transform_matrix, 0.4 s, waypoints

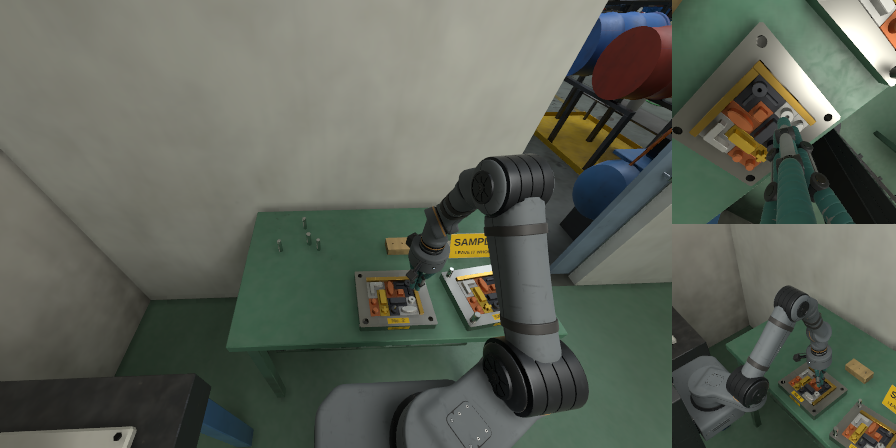R 472 -109 936, 1 0 -100, 0 -100 0, 4. Base. Camera 20 166 1695, 70 -3 -72, -4 -100 0
matrix: 1.000 0.001 0.008 0.472 0.001 -1.000 -0.003 -0.109 0.008 0.003 -1.000 0.936; gripper: 0.004
base: 0.000 0.000 0.000

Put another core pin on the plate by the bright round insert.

matrix: 1.000 0.001 -0.002 0.459 0.001 -1.000 0.002 -0.107 -0.002 -0.002 -1.000 0.914; gripper: 0.000
